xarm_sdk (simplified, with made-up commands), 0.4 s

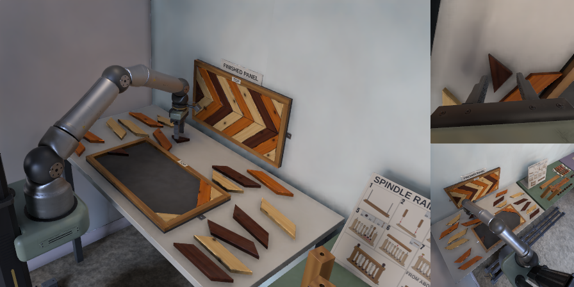R 696 147 34, -1 0 -100, -86 -50 1, 53. Base. Camera -322 -1102 888, 62 62 -49, 73 -68 6
arm.set_servo_cartesian([696.4, 147.3, 34.1, 179.5, 0.0, -59.8])
arm.set_gripper_position(407)
base.move(0.0, 0.0, 0.0)

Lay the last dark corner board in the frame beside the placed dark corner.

arm.set_servo_cartesian([696.4, 147.2, 12.1, 179.7, 0.0, -59.7])
